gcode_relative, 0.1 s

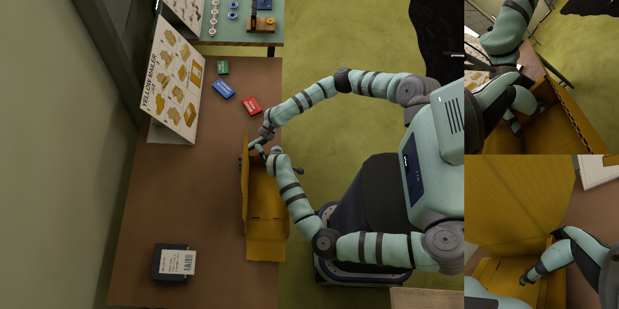R 554 -115 864, -9 95 -31, 94 -2 -34, 81, tips 15 -7 102, 18 89 104, 4 90 105. L 469 -147 849, 1 0 -100, -8 100 0, 4, tips 9 -33 102, 16 -49 104, 3 -50 104. Base. Camera 556 455 2183, 5 -42 -90, -100 -4 -4

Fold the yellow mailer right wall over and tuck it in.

T1 G91 G1 X-0.2 Y0.1 Z6.9 A0.0 B1.7 C-0.1 S80.6
T1 M100 (thumb) 1.0 -1.0 -0.7
T2 G91 G1 X0.4 Y-0.3 Z-0.2 A0.0 B0.0 C0.0 S0.4
